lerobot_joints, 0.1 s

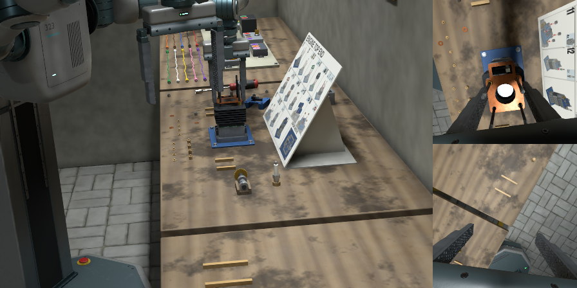R joints 116 35 -106 52 -73 103 -125, 732 -405 348, 0 1 -100, -64 -77 0, 128. L joints 90 47 -87 120 -89 93 14, 518 220 127, 0 0 -100, 86 51 0, 71. Torso joints 654. Base. Camera 1372 -1529 734, -43 83 -36, 90 44 -6
{"right_j1.pos": 116.4, "right_j2.pos": 35.3, "right_j3.pos": -106.1, "right_j4.pos": 51.6, "right_j5.pos": -72.7, "right_j6.pos": 102.7, "right_j7.pos": -124.7, "right_grip.pos": 100, "left_j1.pos": 89.7, "left_j2.pos": 47.3, "left_j3.pos": -86.6, "left_j4.pos": 120.5, "left_j5.pos": -89.0, "left_j6.pos": 92.8, "left_j7.pos": 13.6, "left_grip.pos": 56, "t1.pos": 654.2, "forward.pos": 0.0, "left.pos": 0.0, "turn_left.pos": 0.0}

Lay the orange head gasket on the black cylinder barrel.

{"right_j1.pos": 116.4, "right_j2.pos": 35.3, "right_j3.pos": -106.1, "right_j4.pos": 51.6, "right_j5.pos": -72.7, "right_j6.pos": 102.7, "right_j7.pos": -124.7, "right_grip.pos": 100, "left_j1.pos": 89.8, "left_j2.pos": 47.3, "left_j3.pos": -86.6, "left_j4.pos": 120.4, "left_j5.pos": -88.8, "left_j6.pos": 92.8, "left_j7.pos": 13.5, "left_grip.pos": 53, "t1.pos": 654.1, "forward.pos": 0.2, "left.pos": 0.0, "turn_left.pos": 0.0}
